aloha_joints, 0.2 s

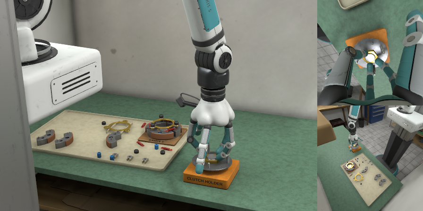R joints 18 57 103 0 20 43, 526 -152 64, 0 0 -100, 48 -88 0, 27, tips 0 -22 146, 107 -35 134, 13 17 146, -13 17 146, -107 -35 134. Torso joints 859. Base. Camera -559 -677 667, 79 49 -37, 52 -85 -2
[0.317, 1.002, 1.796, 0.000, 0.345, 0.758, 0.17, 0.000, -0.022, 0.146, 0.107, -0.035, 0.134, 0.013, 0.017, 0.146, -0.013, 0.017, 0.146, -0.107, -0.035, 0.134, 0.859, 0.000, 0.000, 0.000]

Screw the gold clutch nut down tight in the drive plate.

[0.316, 1.043, 1.774, -0.001, 0.326, 0.890, 0.08, 0.000, 0.001, 0.133, 0.101, -0.033, 0.139, 0.001, 0.001, 0.135, 0.000, 0.000, 0.134, -0.101, -0.033, 0.139, 0.858, 0.000, 0.000, 0.000]
